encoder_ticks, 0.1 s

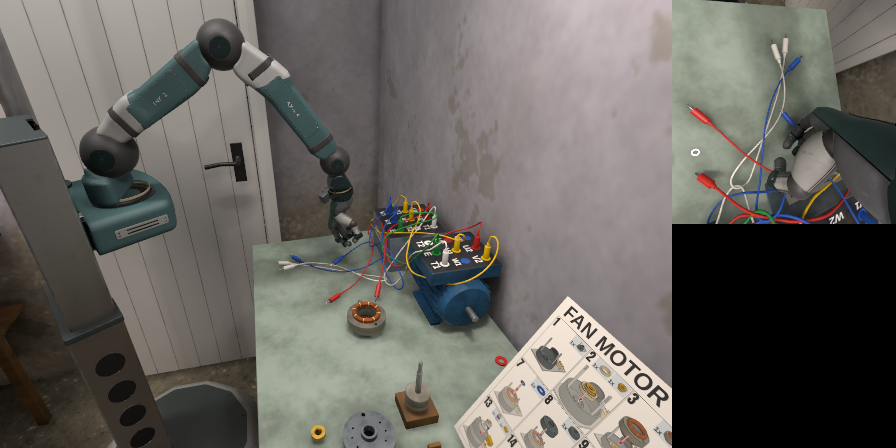R joints 31 47 99 26 -125, 508 -309 86, 14 -66 -74, 2 75 -66, 8, tips 18 30 106, 18 64 108, 7 43 75. Torso joints 754. Base. Camera -112 -967 657, 56 67 -49, 75 -66 -3
2398,2585,3173,2341,625,8,18,30,106,18,64,108,7,43,75,754,0,0,2048

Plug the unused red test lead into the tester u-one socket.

2418,2620,3117,2457,559,8,18,30,106,18,63,108,7,43,75,754,0,0,2048
